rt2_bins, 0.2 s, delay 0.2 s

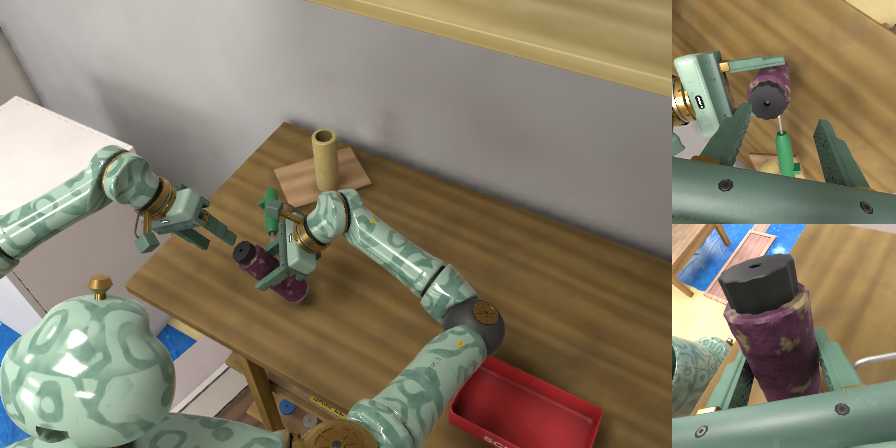R 556 -127 892, 0 74 -68, 100 1 1, 53. L 561 -58 990, 0 -53 -85, 34 80 -50, 60. Base. Camera -103 -260 1778, 65 -1 -76, -8 -99 -6

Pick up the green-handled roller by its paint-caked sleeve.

0 129 128 128 128 128 128 156 128 128 128 128 128 128 116 128 128 128
